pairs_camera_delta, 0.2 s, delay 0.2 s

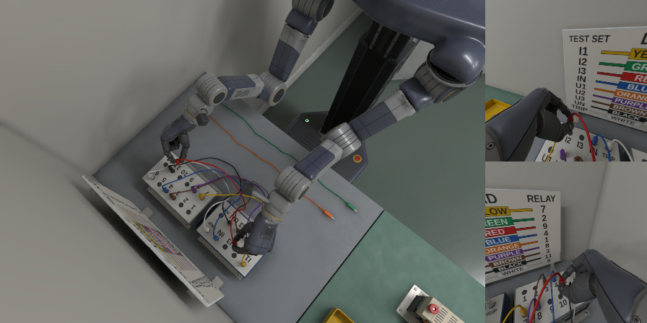R -196 -8 943, -1 83 56, -99 6 -10, 0, tips 16 36 124, 17 57 126, 7 45 62, -10 43 56, -22 42 51. L -15 220 852, -54 33 77, 7 -90 44, 0, tips 15 -37 124, 19 -58 126, 7 -45 63, -10 -43 56, -22 -42 51. Base. Camera 1082, -5 -34 -94

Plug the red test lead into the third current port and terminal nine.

R: position x=-6 y=+14 z=+2 rotation rx=-6.4 ry=+6.7 rz=-2.1 grip=-1 thumb thumb_x=+3 thumb_y=+16 thumb_z=-5 index index_x=+2 index_y=-16 index_z=-6 middle middle_x=+0 middle_y=+0 middle_z=+0 ring ring_x=+0 ring_y=-1 ring_z=+0 little little_x=+1 little_y=-1 little_z=+0 | L: position x=-15 y=+13 z=+3 rotation rx=+6.6 ry=-6.6 rz=+2.0 thumb thumb_x=+4 thumb_y=-16 thumb_z=-6 index index_x=+0 index_y=+17 index_z=-7 middle middle_x=+0 middle_y=+0 middle_z=+0 ring ring_x=+0 ring_y=+0 ring_z=+0 little little_x=+1 little_y=+1 little_z=+0 | base forward=+0 left=+0 turn_left=+0.0
